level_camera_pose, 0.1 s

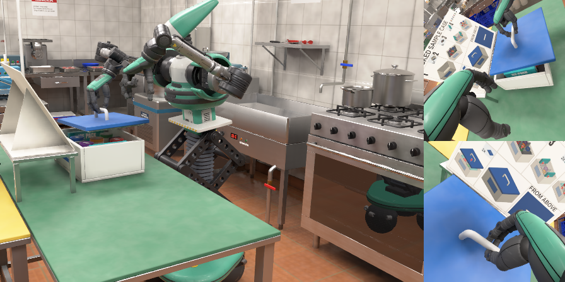R -426 318 1726, 7 100 0, -80 5 -60, 8, tips 15 31 124, 24 54 125, 7 54 126, -10 43 56, -22 42 51. L -235 222 1478, 1 100 0, 89 -1 -45, 71, tips 15 -4 125, 23 -90 126, 6 -89 126, -10 -40 66, -21 -39 59. Base. Camera 548, 1 24 97, 100 -3 0
R394579682507600500420505440008t500500500i500500500m500500500r500500500l500500500 L441556620501600500589499455071t500500500i500500500m500500500r500500500l500500500 B500500500

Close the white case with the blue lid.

R395579679507600499420505440000t502521493i498491496m498489495 Lm500501500
